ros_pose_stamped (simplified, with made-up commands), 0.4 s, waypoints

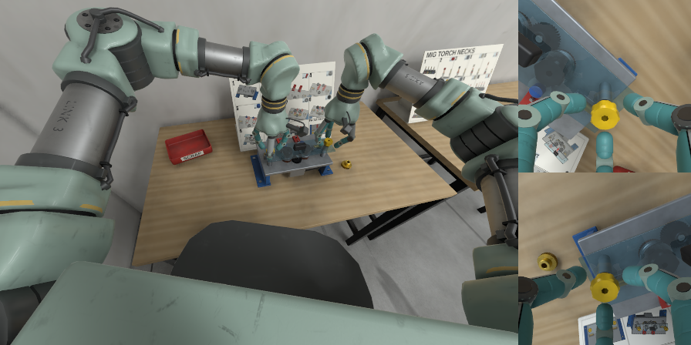R 558 -161 150, 0 1 -100, 53 85 0, 41, tips 0 -28 146, 25 14 147, -24 14 146. L 490 27 150, 1 0 -100, -100 -4 -1, 42, tips 0 29 147, 25 -14 146, -25 -15 146. Base. Camera 101 9 544, 59 8 -80, 14 -99 0
right_pose: {position: {x: 0.5583, y: -0.1614, z: 0.1500}, orientation: {x: -0.278, y: -0.961, z: -0.003, w: 0.001}}
right_gripper: {position: 0.0409}
right_thumb: {thumb_x: 0.0000, thumb_y: -0.0285, thumb_z: 0.1463}
right_index: {index_x: 0.0247, index_y: 0.0143, index_z: 0.1467}
right_middle: {middle_x: -0.0245, middle_y: 0.0141, middle_z: 0.1465}
left_pose: {position: {x: 0.4899, y: 0.0274, z: 0.1500}, orientation: {x: -0.722, y: 0.692, z: -0.002, w: 0.003}}
left_gripper: {position: 0.0420}
left_thumb: {thumb_x: 0.0000, thumb_y: 0.0291, thumb_z: 0.1466}
left_index: {index_x: 0.0248, index_y: -0.0144, index_z: 0.1462}
left_middle: {middle_x: -0.0253, middle_y: -0.0146, middle_z: 0.1462}
base: {forward: 0.0000, left: 0.0000, turn_left: 0.000}

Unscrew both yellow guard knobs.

right_pose: {position: {x: 0.5585, y: -0.1612, z: 0.1504}, orientation: {x: -0.291, y: -0.957, z: -0.002, w: 0.001}}
right_gripper: {position: 0.0368}
right_thumb: {thumb_x: 0.0000, thumb_y: -0.0245, thumb_z: 0.1463}
right_index: {index_x: 0.0207, index_y: 0.0123, index_z: 0.1467}
right_middle: {middle_x: -0.0215, middle_y: 0.0121, middle_z: 0.1465}
left_pose: {position: {x: 0.4898, y: 0.0276, z: 0.1500}, orientation: {x: -0.712, y: 0.702, z: -0.001, w: 0.003}}
left_gripper: {position: 0.0382}
left_thumb: {thumb_x: 0.0000, thumb_y: 0.0251, thumb_z: 0.1465}
left_index: {index_x: 0.0218, index_y: -0.0124, index_z: 0.1462}
left_middle: {middle_x: -0.0223, middle_y: -0.0126, middle_z: 0.1462}
base: {forward: 0.0001, left: -0.0001, turn_left: 0.000}
